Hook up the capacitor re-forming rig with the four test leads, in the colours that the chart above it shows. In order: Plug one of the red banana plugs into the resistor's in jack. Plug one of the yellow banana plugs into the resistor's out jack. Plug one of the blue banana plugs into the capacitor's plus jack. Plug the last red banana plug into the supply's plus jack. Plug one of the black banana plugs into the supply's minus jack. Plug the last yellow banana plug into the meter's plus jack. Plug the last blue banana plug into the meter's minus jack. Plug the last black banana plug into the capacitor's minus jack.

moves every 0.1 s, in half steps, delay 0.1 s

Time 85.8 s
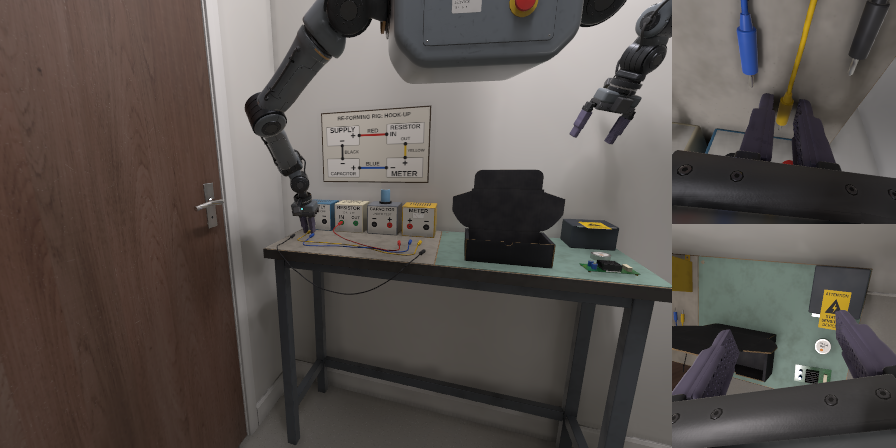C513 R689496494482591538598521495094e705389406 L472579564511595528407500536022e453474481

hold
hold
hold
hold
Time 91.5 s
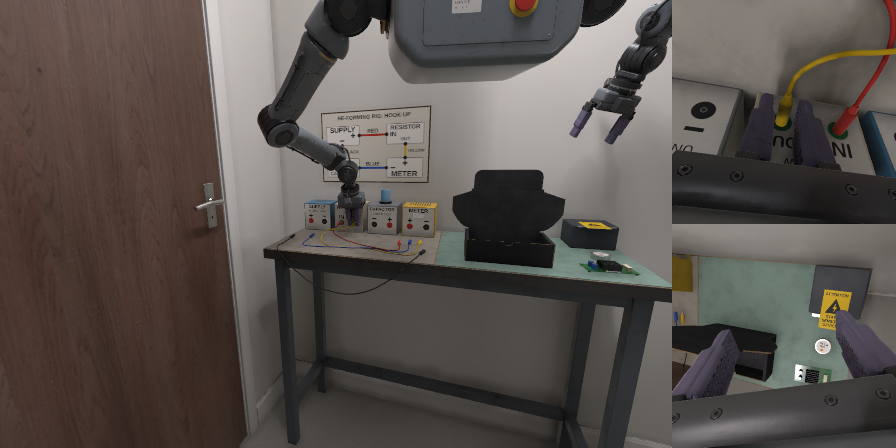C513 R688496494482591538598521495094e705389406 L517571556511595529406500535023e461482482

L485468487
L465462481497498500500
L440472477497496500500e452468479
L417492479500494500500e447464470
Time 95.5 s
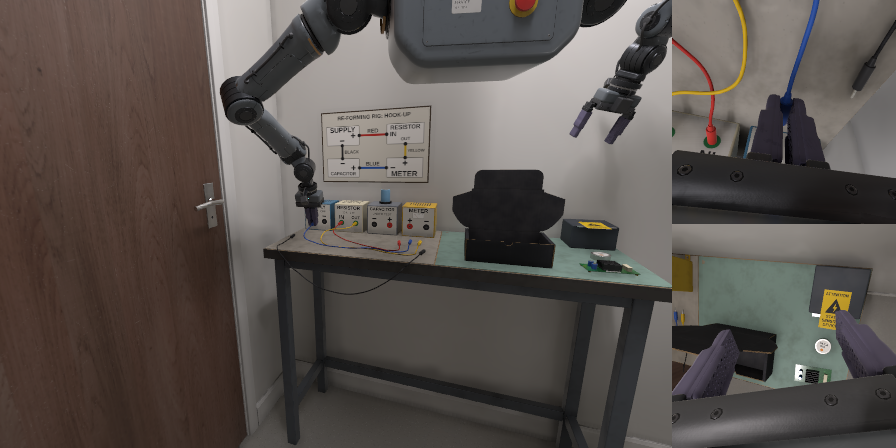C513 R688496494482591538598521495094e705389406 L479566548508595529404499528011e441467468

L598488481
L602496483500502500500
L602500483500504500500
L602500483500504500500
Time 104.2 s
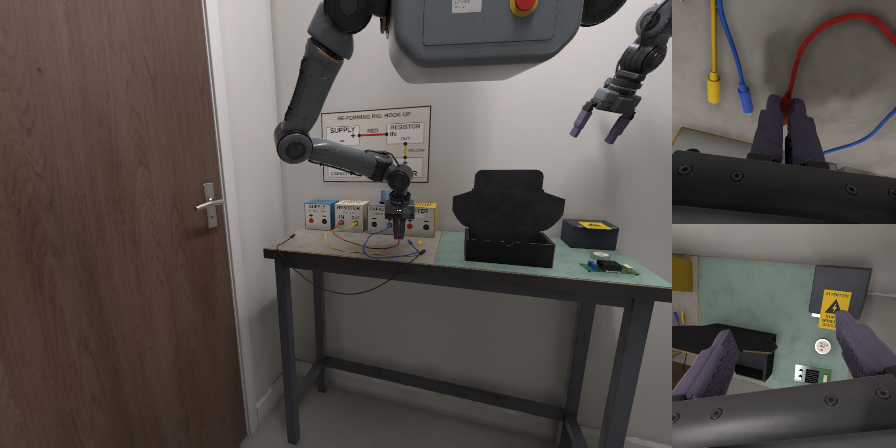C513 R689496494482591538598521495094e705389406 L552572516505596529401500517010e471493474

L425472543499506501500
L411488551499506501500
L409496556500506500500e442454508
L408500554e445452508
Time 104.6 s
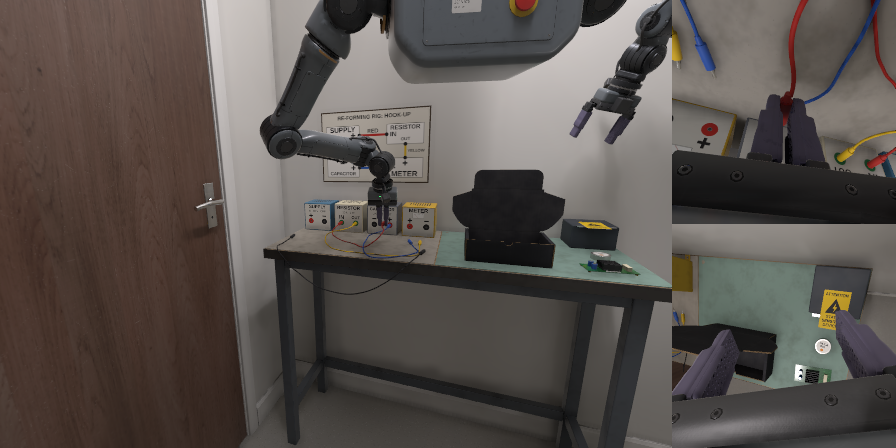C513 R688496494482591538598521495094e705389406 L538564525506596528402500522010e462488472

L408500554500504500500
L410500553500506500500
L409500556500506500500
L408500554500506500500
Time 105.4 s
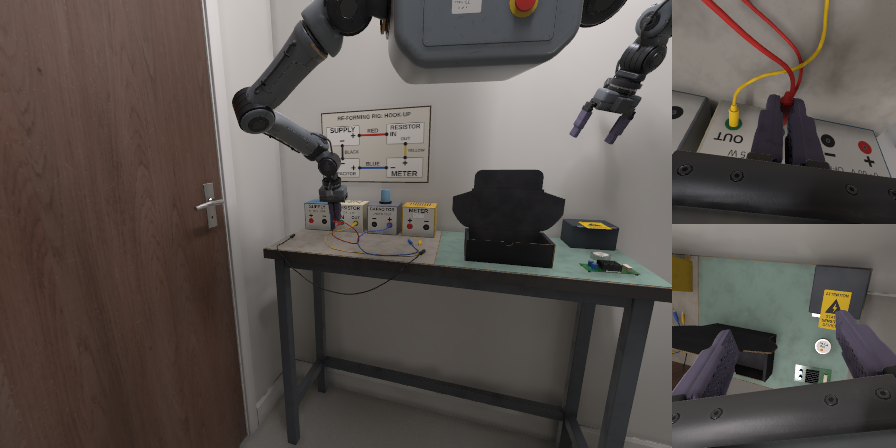C513 R688496494482591538598521495094e705390406 L497564549509596528405500530010e446472474

L410500553500506500500
L411500551500506500500e499482523
L420504549501504501500e505486526
L445522538501502501500
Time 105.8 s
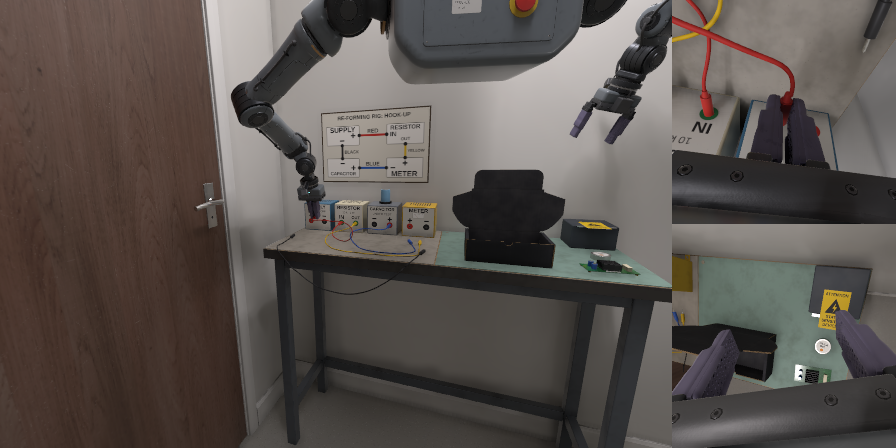C513 R688496494482591538598521495094e705390406 L476564561510596527406501534010e446468477

L477538525500502500500
L497536523
L504522521
L505508514
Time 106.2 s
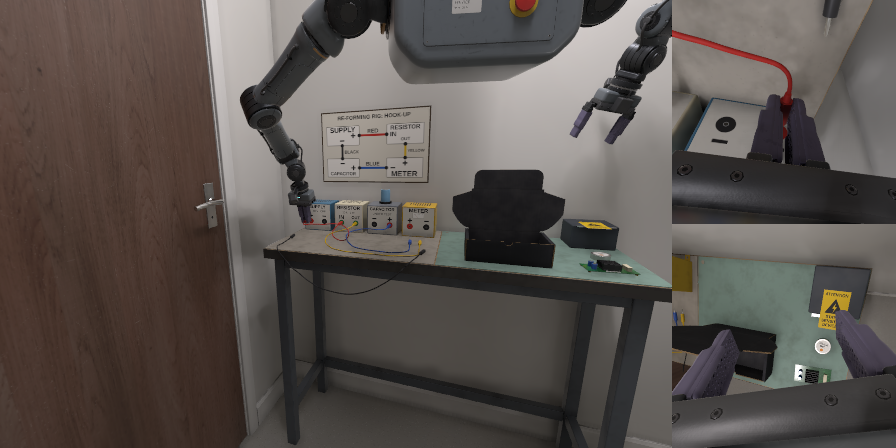C513 R689496494482591538598521495094e705389406 L469570568511596527407500536010e451470483

hold
L500500500
hold
hold
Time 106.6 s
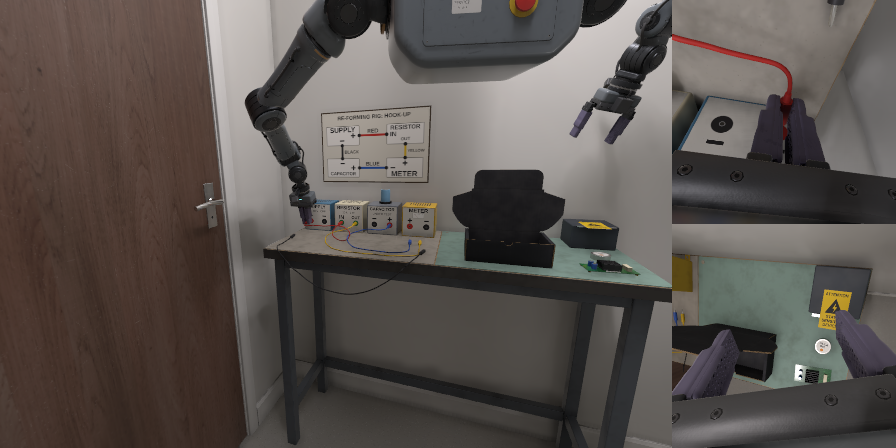C513 R688496494482591538598521495094e705389406 L469571570510596527407500536010e452471485

hold
L501500504
L504498507
L505498509
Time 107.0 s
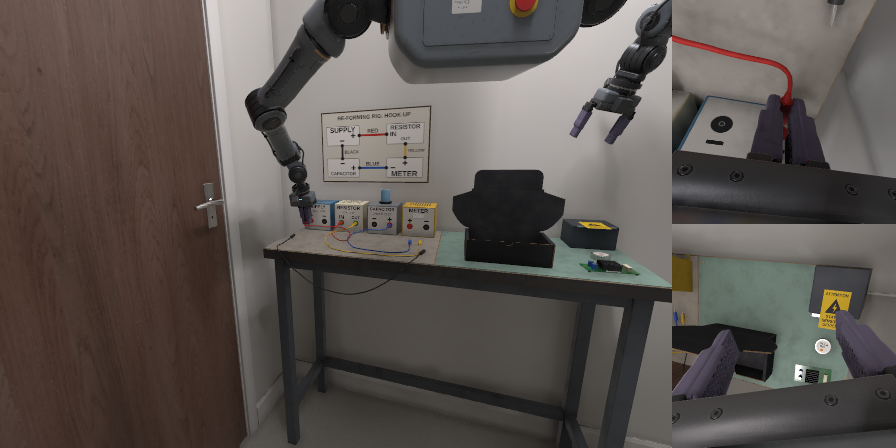C513 R688496494482591538598521495094e705389406 L470571570510596527407500535010e453471485

L503500509
hold
hold
hold
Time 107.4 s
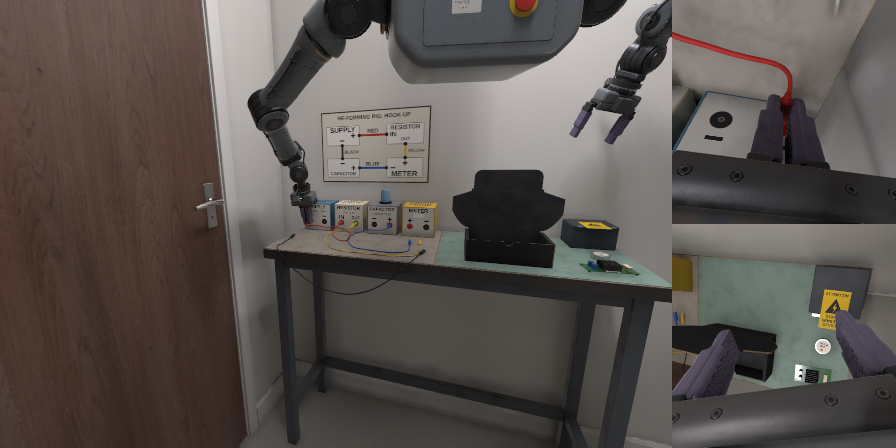C513 R688496494482591538598521495094e705389406 L470571571510596527406500535010e454471486

L504498510
L508498517
L509496524504500499500
L511492526506500497500
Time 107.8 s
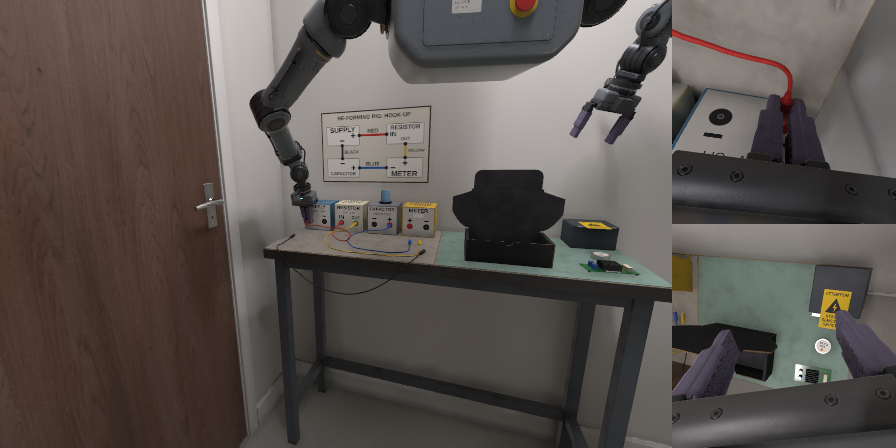C513 R688497494482591538598521495094e705389406 L471571573510596527406500535010e455471488

L512490530510500496500
L515486536
L513486534510500496500
L511488529
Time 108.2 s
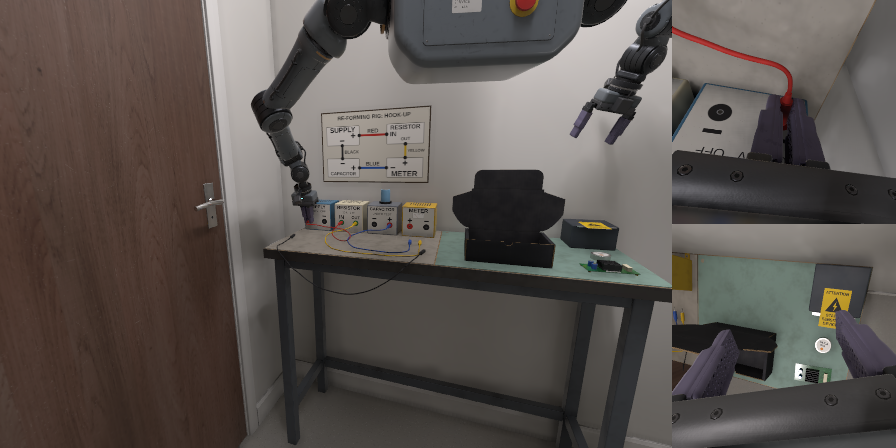C513 R688497494482591538598521495094e705390406 L471571574511595528407500536010e456471489

L505492514504500499500
L500498500499500501500
L500500497
hold
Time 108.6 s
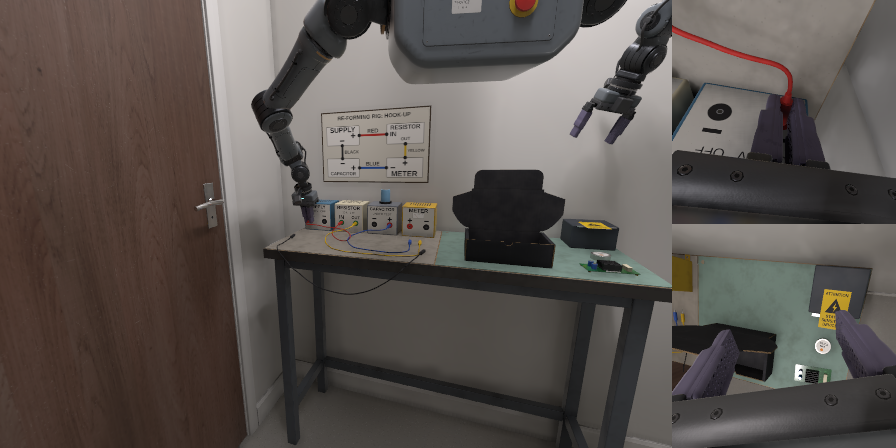C513 R689496494482591538598521495094e705389406 L471571574510596528407500536010e456471489

hold
L501500499499500499512
hold
hold
hold
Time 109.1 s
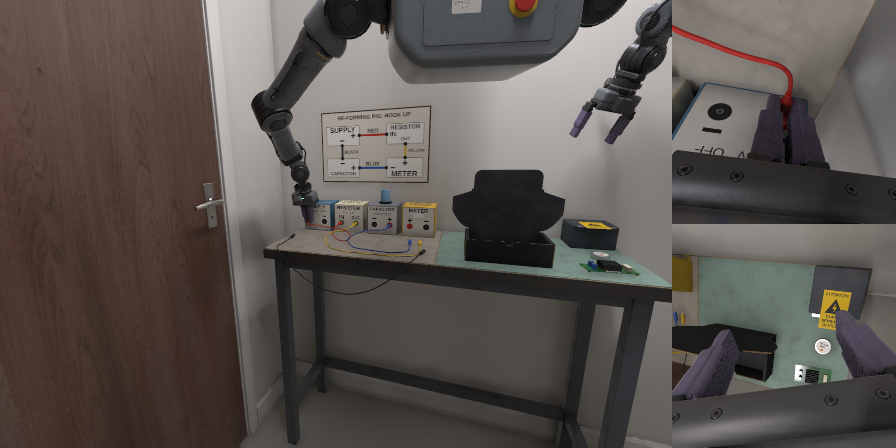C513 R688496494482591538598521495094e705389406 L471571574511596528406500535010e456471488

hold
hold
L497492497
L496480493
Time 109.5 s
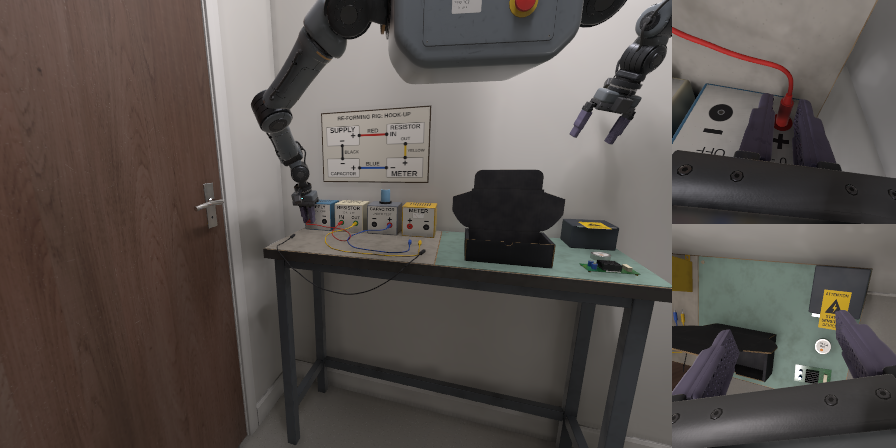C513 R689496494482591538598521495094e705389406 L471571574511596527407500535022e456471488

L489470480
L483464461500496500500
L470472440500492500500
L459492425500490500500
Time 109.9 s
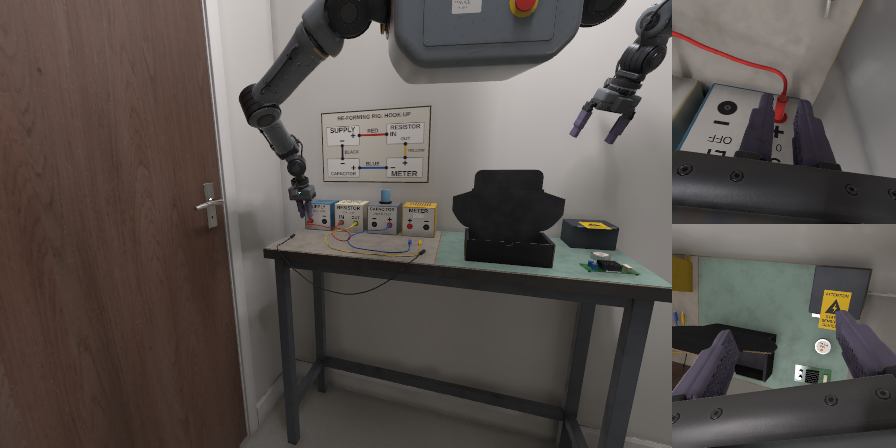C513 R688496494482591538598521495094e705389406 L468564567510596528406500533022e449468483

L457508420501488499500
L458510421501486499500
L465508434501488499500
L476504457501492499500
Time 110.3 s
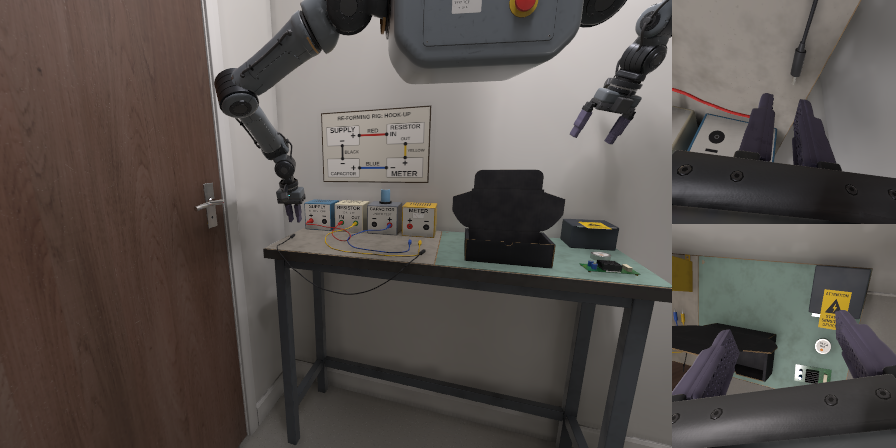C513 R688496494482591538598521495094e705389406 L459565550507595529403500524022e438462468

L486502477500496500500
L495502491
hold
hold
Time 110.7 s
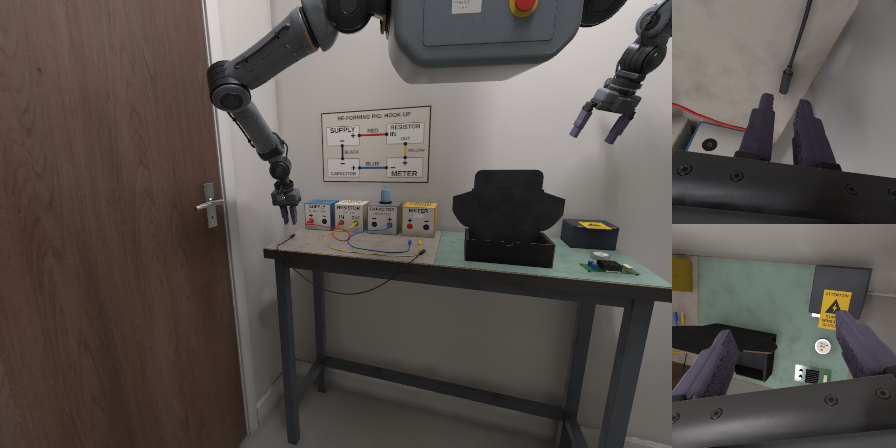C513 R688496494482591538598521495094e705389406 L456565545507595530402500521022e435459463

hold
L501510504
L501520507
L503534509e514520514
L501544510
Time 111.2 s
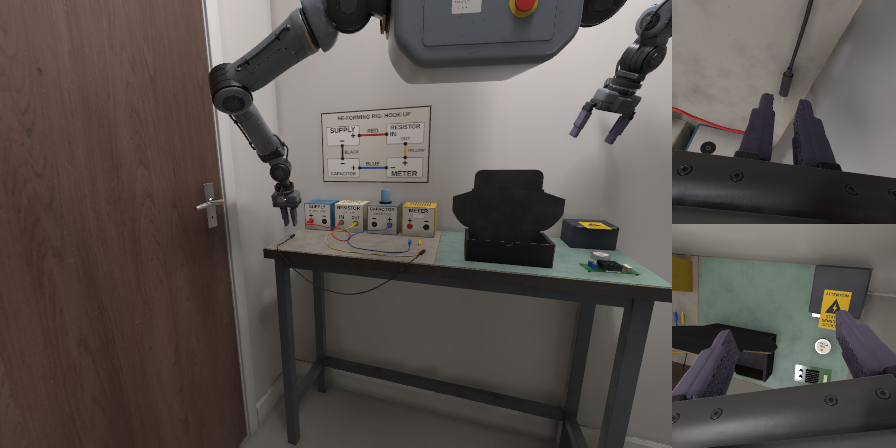C513 R688496494482591538598521495094e705389406 L456568546507595530402500521022e436461464

L501542510
L500536506
L499528501
L500520500
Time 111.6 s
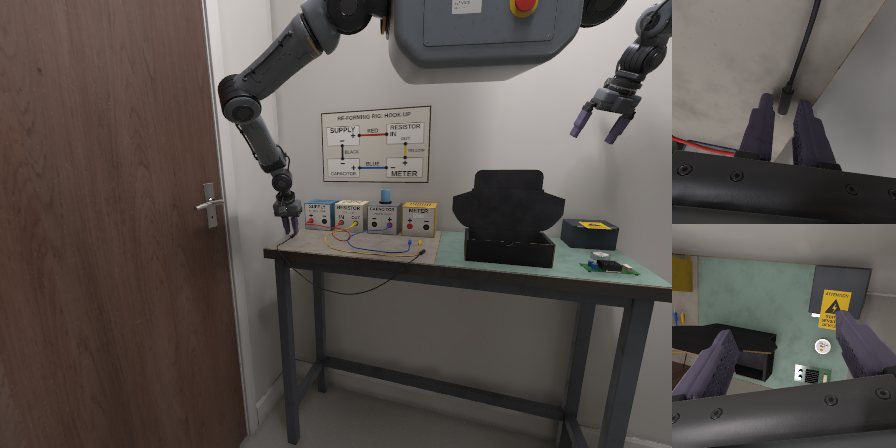C513 R688496494482591538598521495094e705390406 L456577548507595530402500521022e440467467

L500510500
hold
hold
L500500500500502500478
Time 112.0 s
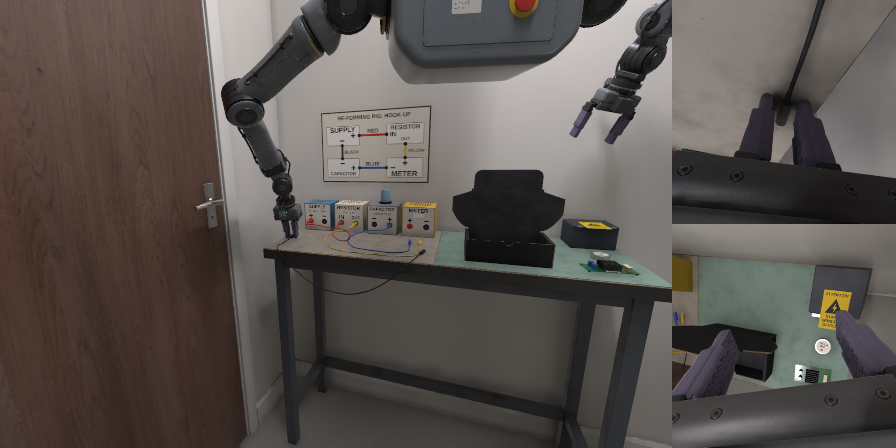C513 R688496494482591538598521495094e705390406 L456579548507595530402500521022e442468468

hold
hold
hold
hold
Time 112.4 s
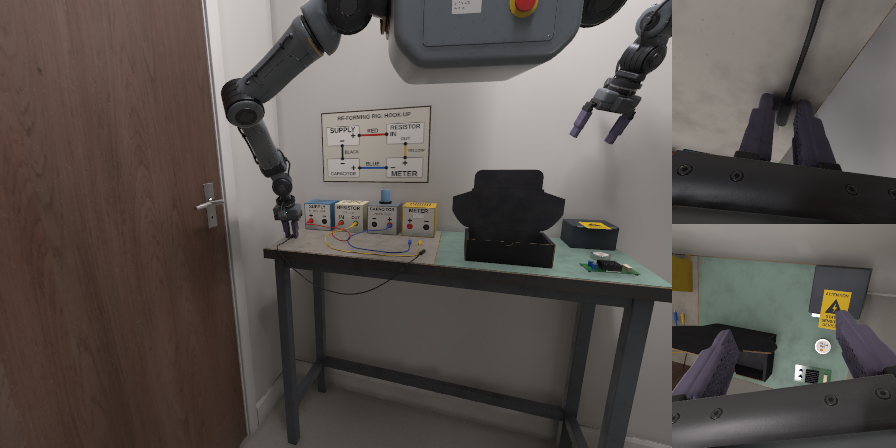C513 R688496494482591538598521495094e705390406 L456579548507595530402500522016e441468468

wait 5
L500500500500500500511
hold
hold
hold
hold
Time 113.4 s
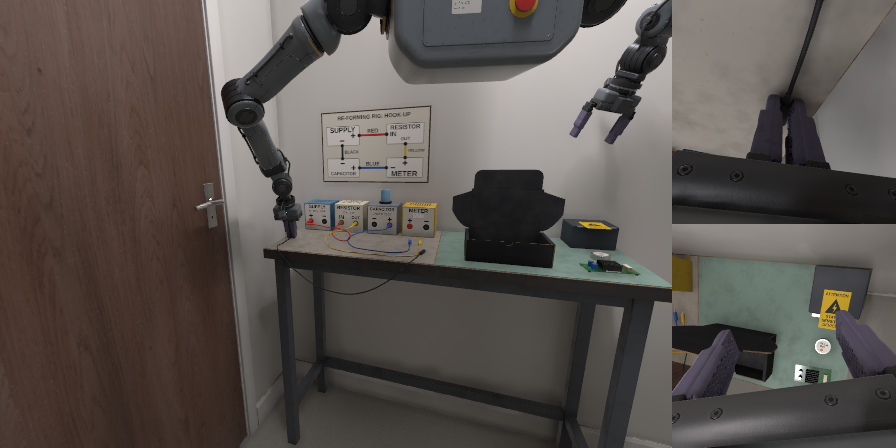C513 R688496494482591538598521495094e705390406 L456579548507595530402500522011e441468468

hold
L500494500
L500480500
L499462499
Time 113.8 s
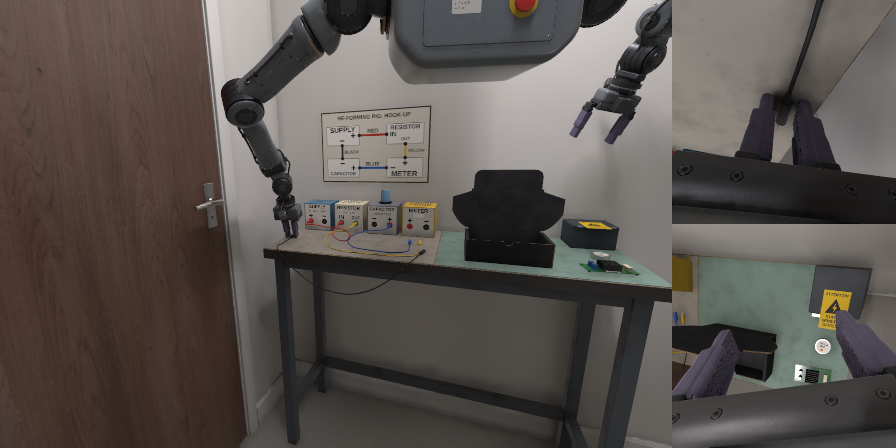C513 R689496494482591538598521495094e705390406 L457579548507595530402500522022e441468468

L497442494
L497442489
L496460484
L500482483
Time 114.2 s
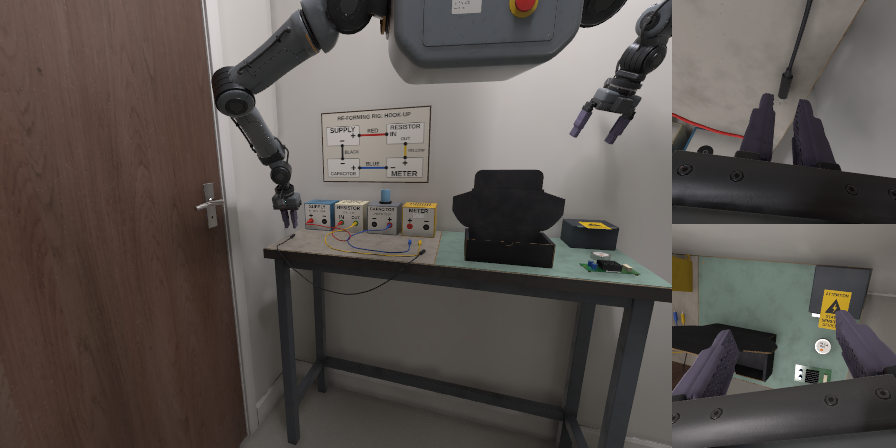C513 R688496494482591538598521495094e705390406 L456568547507595530402500522022e436461465

hold
L500498500
hold
hold
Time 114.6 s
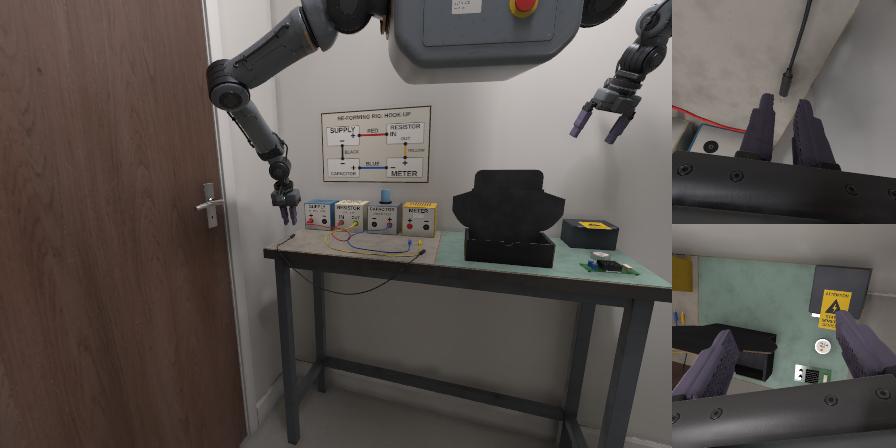C513 R688496494482591538598521495094e705390406 L456565545507595530402500522022e435458463

L500510503
L501520507
L504534513
L504544516
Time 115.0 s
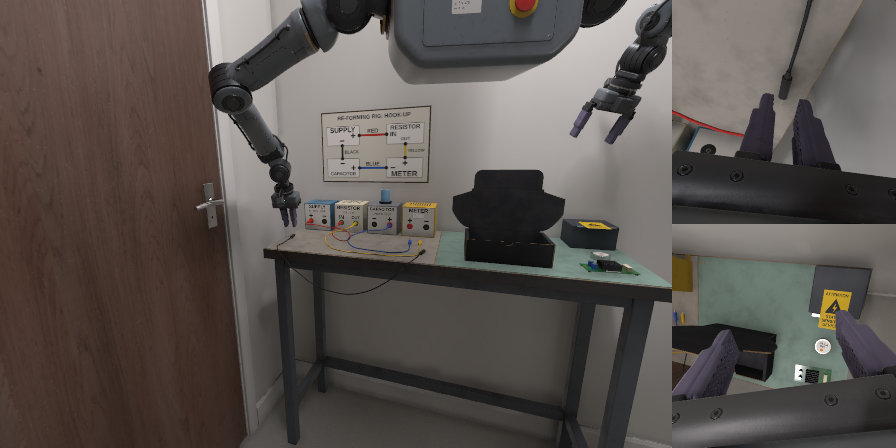C513 R688496494482591538598521495094e705390406 L456569546507595530402500522022e436460464

L503544511
L500536506
L499526501
L500520500
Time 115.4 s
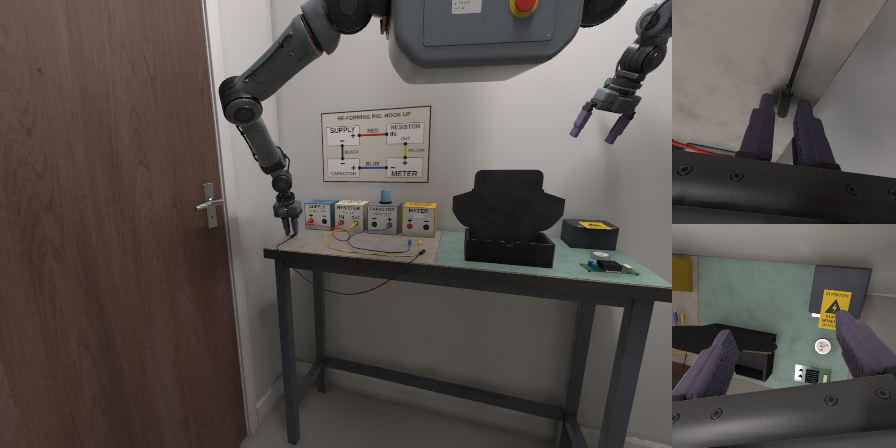C513 R688496494482591538598521495094e705390406 L456578548507595530403500522022e440467467

hold
hold
L500500500
L500500500500500500478
hold
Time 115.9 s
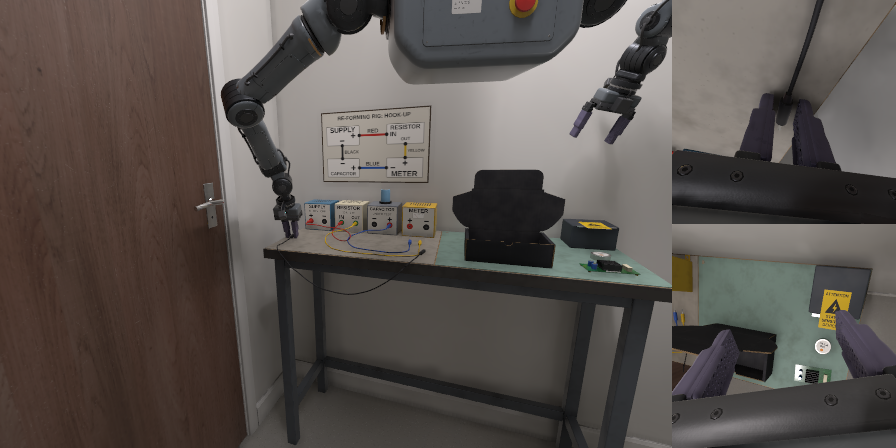C513 R688496494482591538598521495094e705390406 L456579548507595530402500522022e442469467

hold
hold
hold
hold
hold
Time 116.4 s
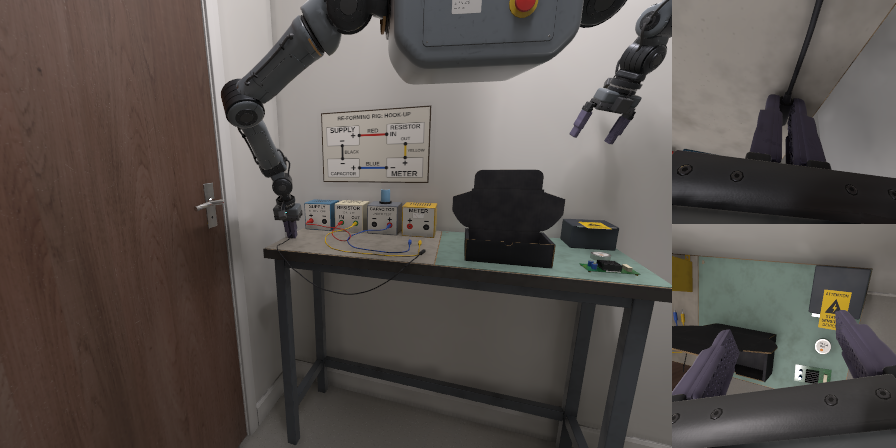C513 R688496494482591538598521495094e705390406 L457579548507595530403500522011e442469467

hold
L500500500500500500511
hold
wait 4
L500494500
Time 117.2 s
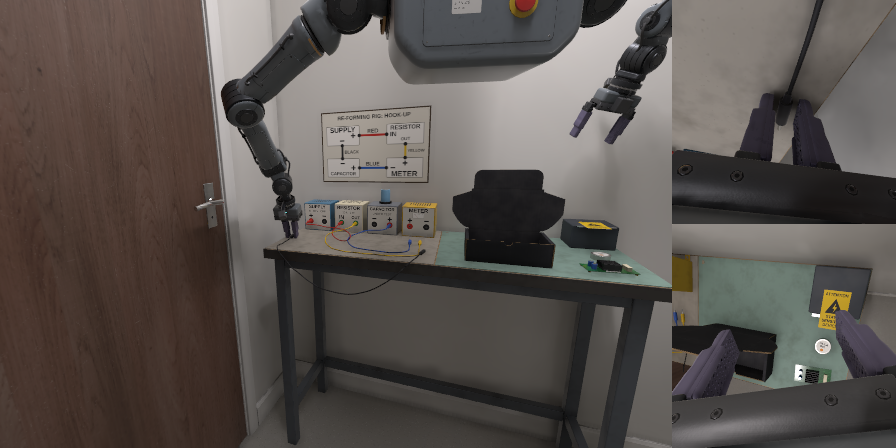C513 R688496494482591538598521495094e705390406 L457579548507595530403500522022e442469467

L500480500
L499462499
L497442494
L496442487
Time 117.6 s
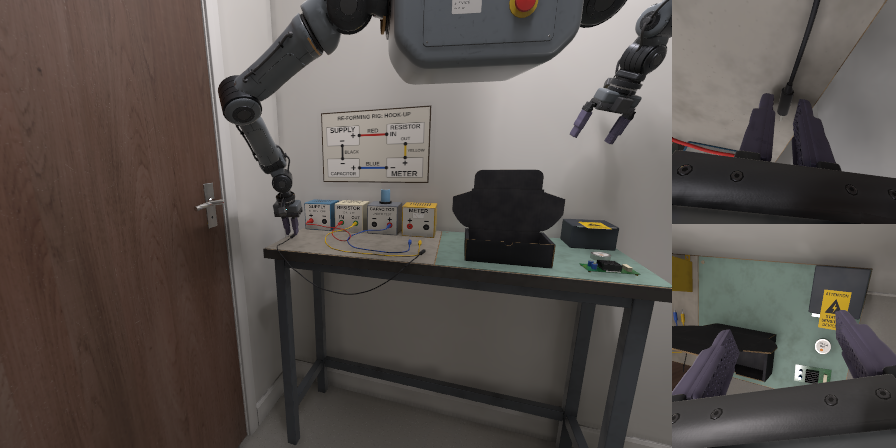C513 R689496494482591538598521495094e705390406 L457575548507595530402500522022e440466466

L498460483
L500482486
L499494493
hold
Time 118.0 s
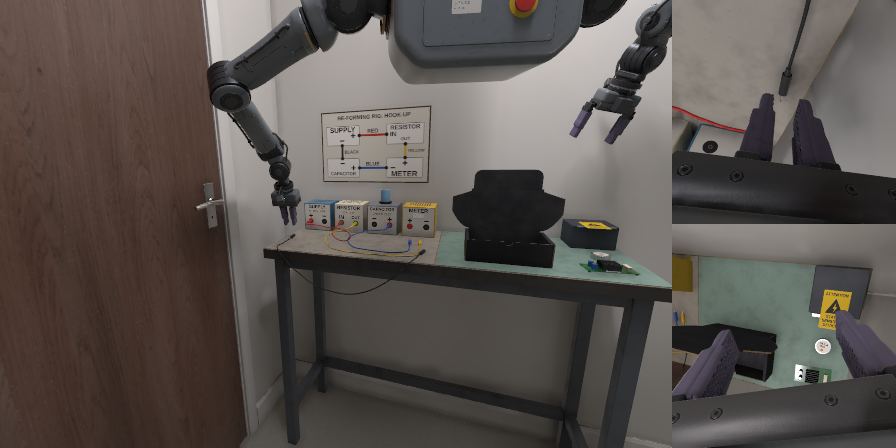C513 R688496494482591538598521495094e705390406 L456566545507595530402500522022e435459463

hold
hold
L501510504
L503522509
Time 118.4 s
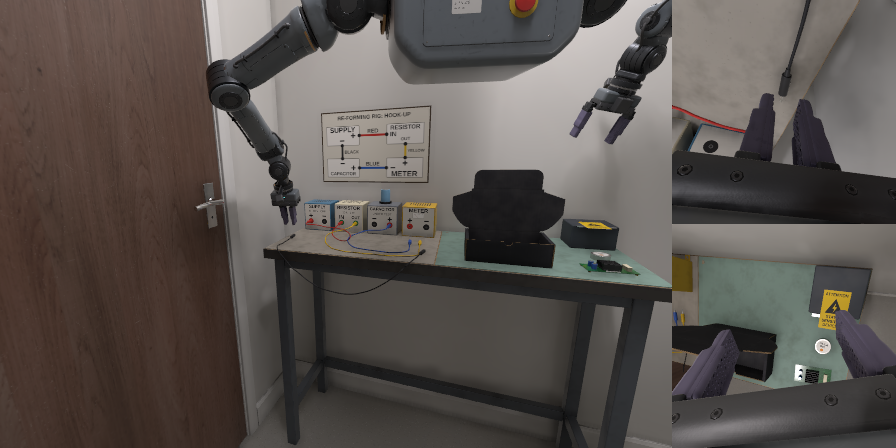C513 R688496494482591538598521495094e705390406 L456566545507595530403500522022e435459463

L505536511
L504544513e521528519
L503542511
L500534508
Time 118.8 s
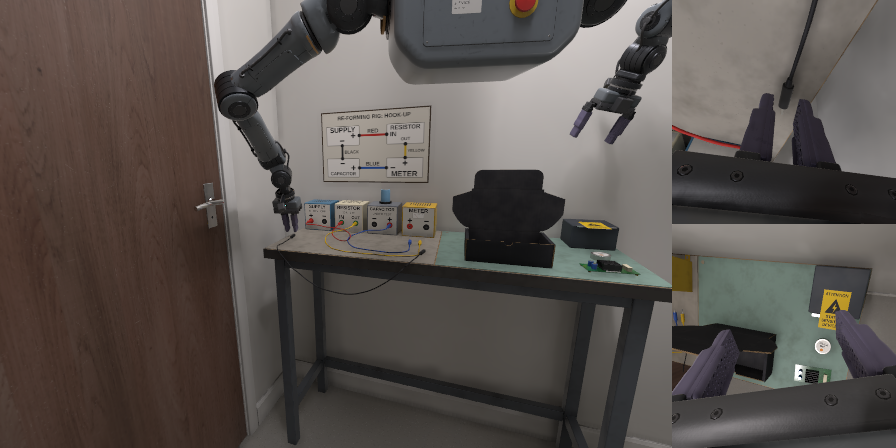C513 R689496494482591538598521495094e705390406 L457574547507595530403500522022e438464466

L499528501
L500520500
L500510500
hold
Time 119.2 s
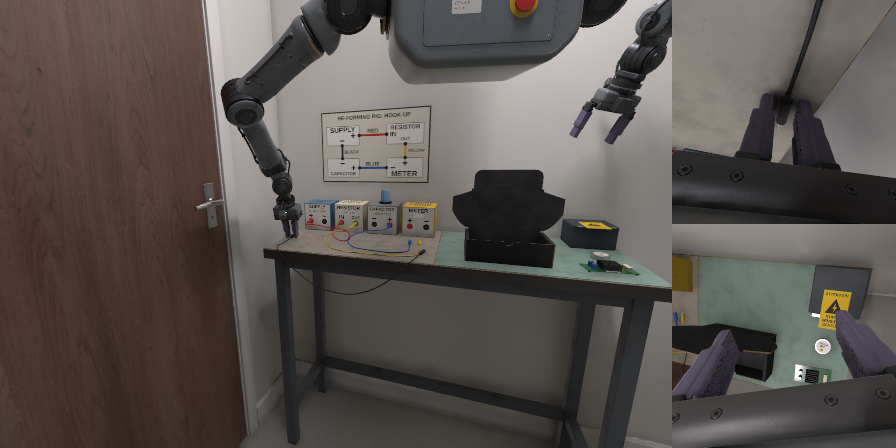C513 R688496494482591538598521495094e705390406 L457579548507595530402500522022e441468468

L500500500
L500500500500500500478
hold
hold
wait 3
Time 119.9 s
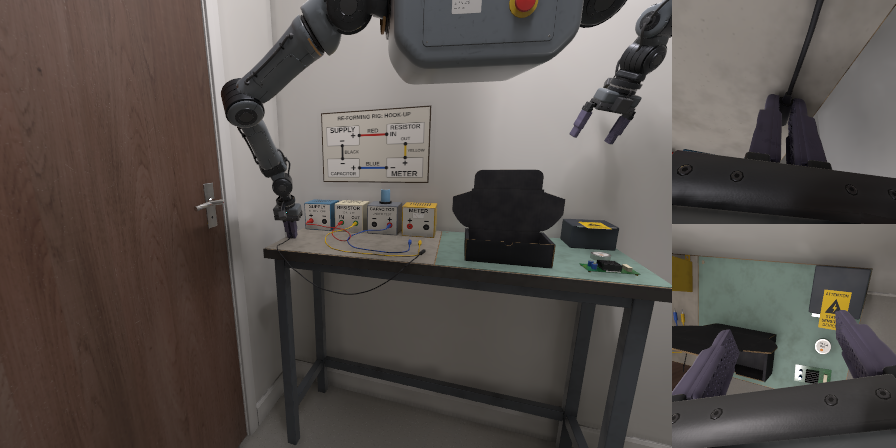C513 R688496494482591538598521495094e705390406 L457579548507595530402500522011e441468468

hold
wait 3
L500484500
L501464501
L508440506500504500500
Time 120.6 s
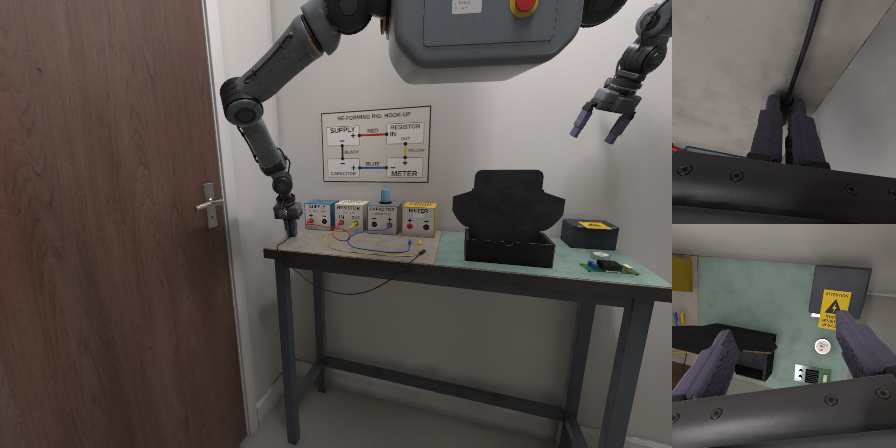C513 R689496494482591538598521495094e705390406 L457577548507595530403500522011e441468467

L522428512500506500500
L550444527500508500500
L580470537500512500500
L594490543500514500500
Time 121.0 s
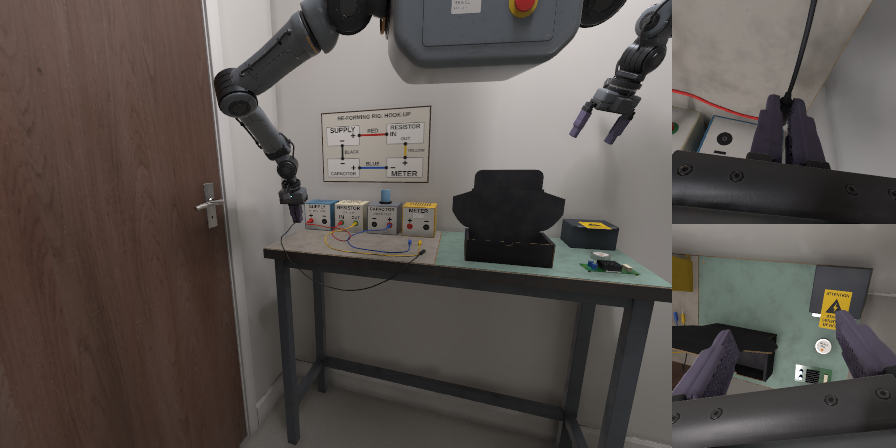C513 R688497494482591538598521495094e705390406 L465564552508595530404500528011e438462467

L587502542500512500500
L561522533500508500500
L538538525500504500500
L521534522500502500500
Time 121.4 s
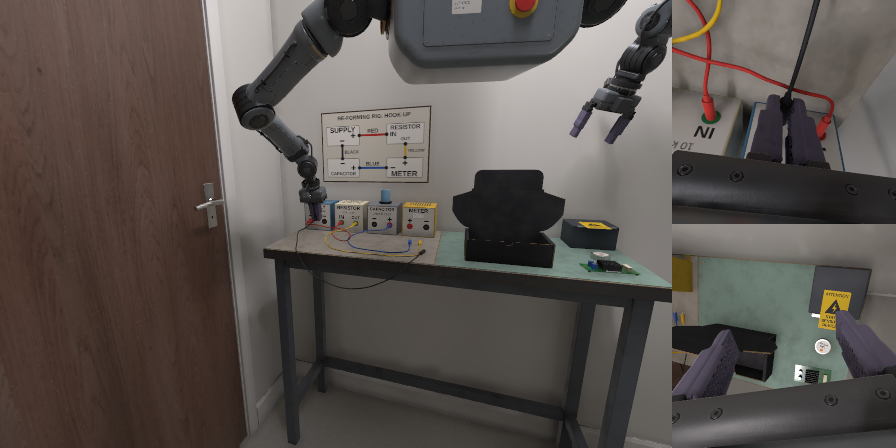C513 R689496494482591538598521495094e705390406 L481567560511595529406500535011e446470476

L511522523
L502510514
hold
hold
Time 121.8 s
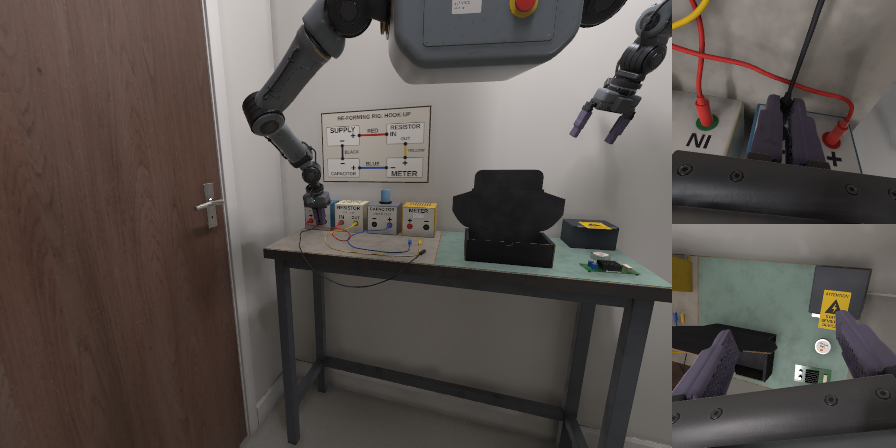C513 R689496494482591538598521495094e705390406 L483571564511595529407500536011e452474480

L500500500
L501500501
L501500504
L503498509
L504498510
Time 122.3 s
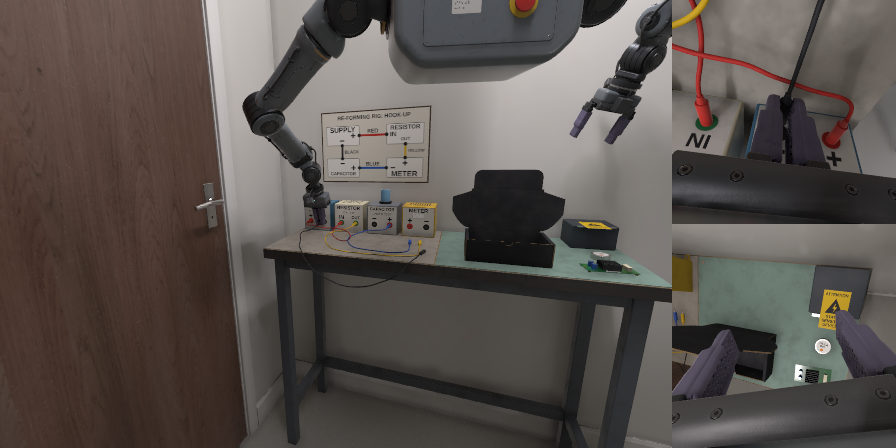C513 R688496494482591538598521495094e705390406 L483571564511595529407500536011e452474480

L504500510
L503500506
hold
hold
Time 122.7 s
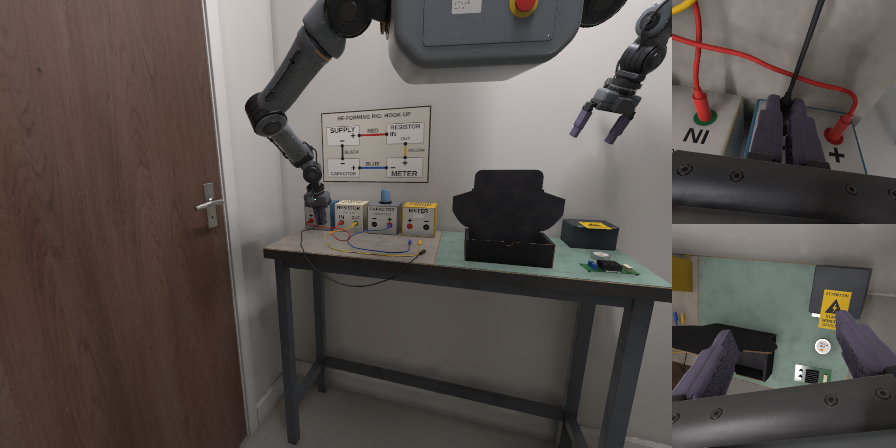C513 R688496494482591538598521495094e705390406 L484571566511595528407500536011e453474482

L504500510
L507500516
L509496521504500499500
L509494524506500497500
L512490530507500496500
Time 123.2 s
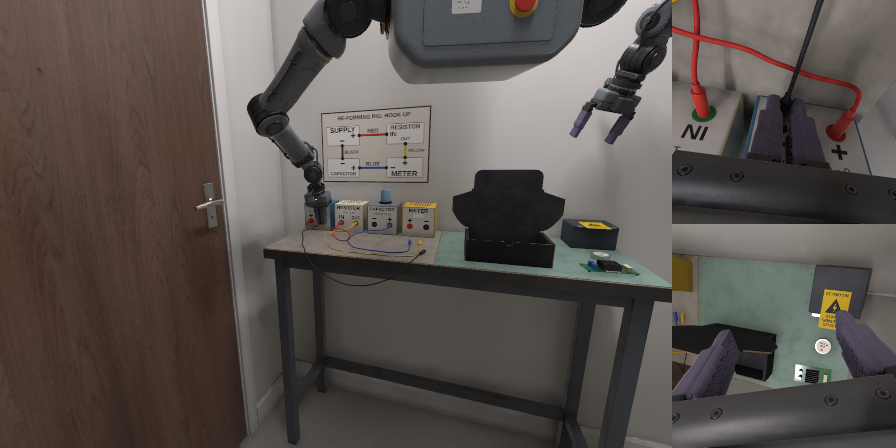C513 R688497494482591538598521495094e705390406 L485571568511595529407500536011e454474483

L513488534510500496500e504494510
L512486530e500494506
L509488527
L505492514504500499500
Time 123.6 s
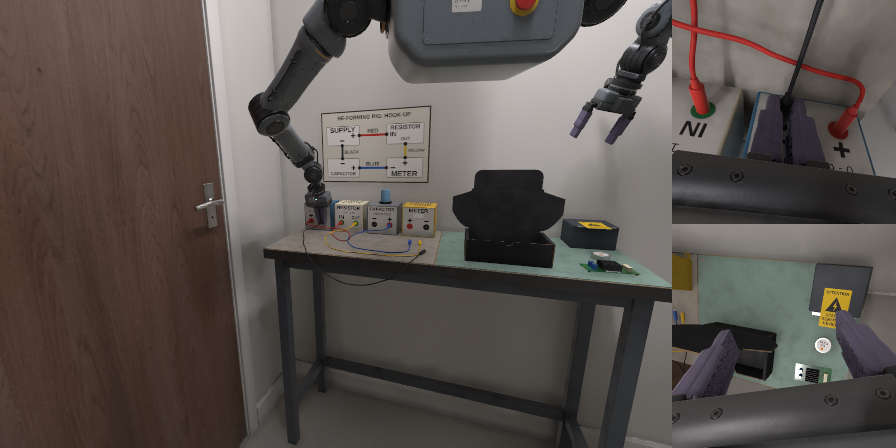C513 R688497494482591538598521495094e705389406 L485571569511595529407500536011e455474484

L500498500499500501500
L499500499
hold
hold
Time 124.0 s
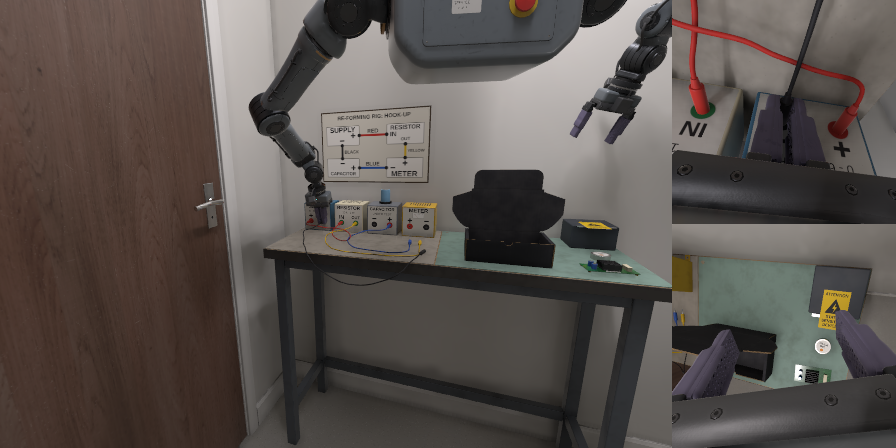C513 R689496494482591538598521495094e705389406 L485571569511595528407500536011e455474484

hold
hold
L499500499
hold
L497500497
hold
hold
L497500497500500500511
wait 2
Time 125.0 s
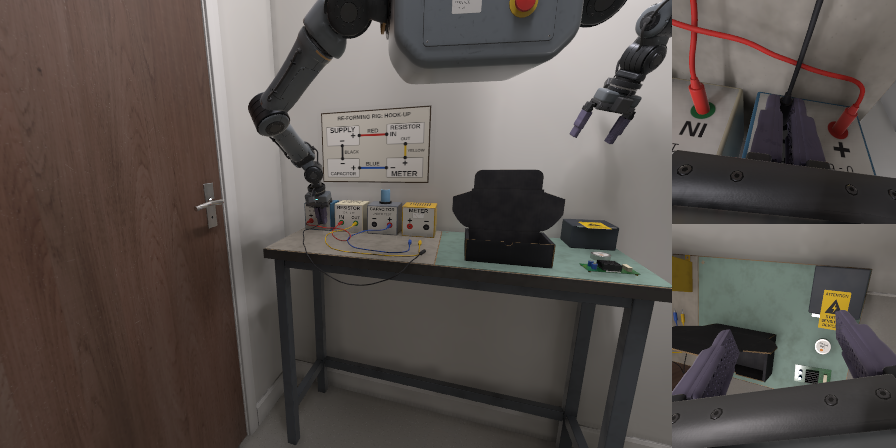C513 R689496494482591538598521495094e705389406 L485571569511595529407500536011e455474484

hold
hold
hold
L500492497
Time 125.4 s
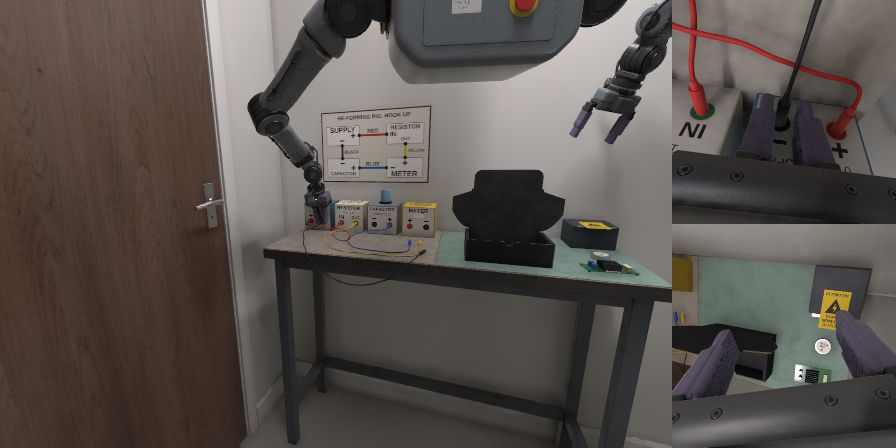C513 R688496494482591538598521495094e705389406 L485571568511595529407500536022e454474484

L497480491
L503468480
L519462468
L543470459
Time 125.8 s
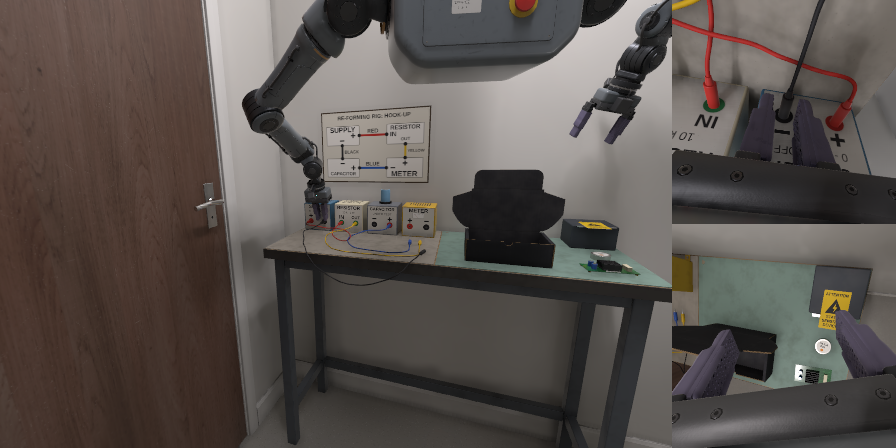C513 R688496494482591538598521495094e705389406 L486566565511595529407500536022e451472482

L569488451497502500500
L586500446
L590504447500502500500
L588504447500502500500
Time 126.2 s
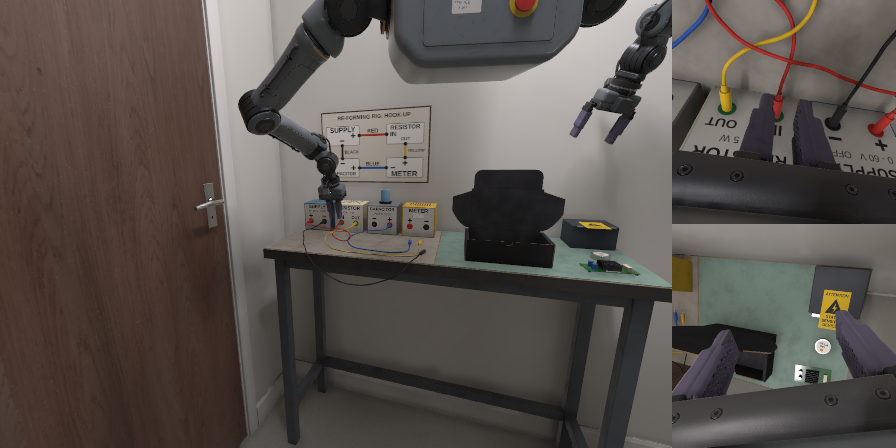C513 R689496494482591538598521495094e705390406 L501563554511595528407500537022e450473478

L589504446499504499500
L589504446e523522501
L588504444499502501500
L588502447499502501500
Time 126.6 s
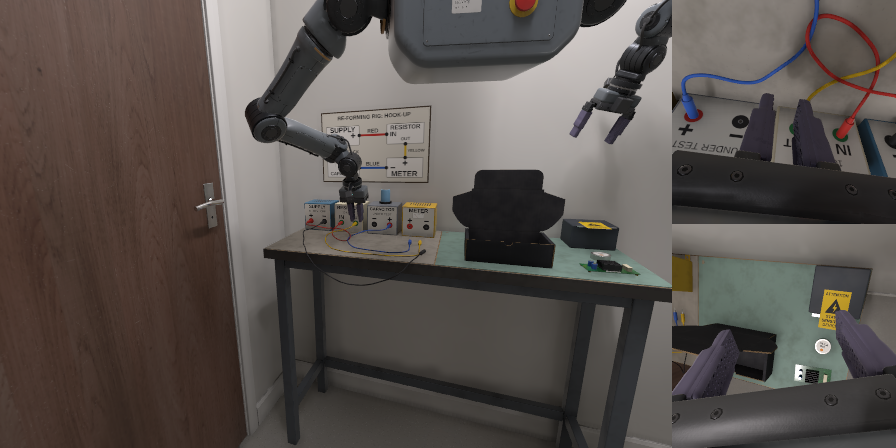C513 R688496494482591538598521495094e705389406 L521564542512595527408500539022e454478476

L588504447500504500500
L586504446
L586504446
L589502446499502501500
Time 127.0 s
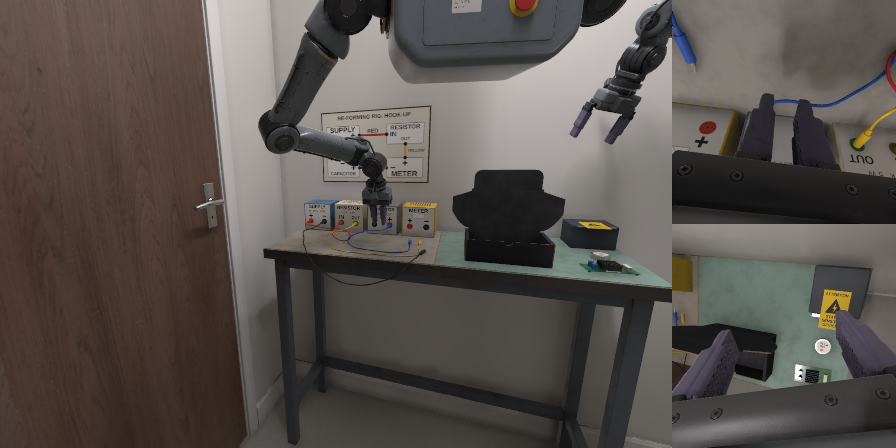C513 R688497494482591538598521495094e705389406 L541565530512596527408500540022e462486476

L586504446499504501500e555534503
L586504446e555530503
L583502448499502499500
L570502458
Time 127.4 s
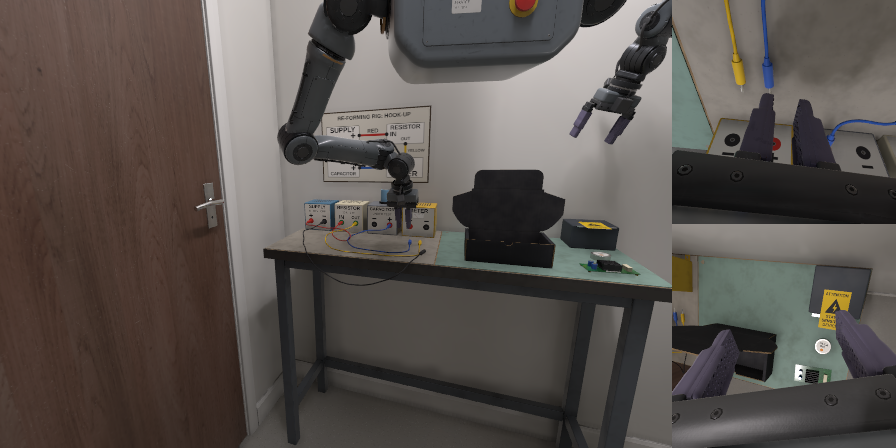C513 R688497494482591538598521495094e705389406 L560565518512596526409500542022e475494476

L546502470
L524502485
L510500493
L501500499500502500500
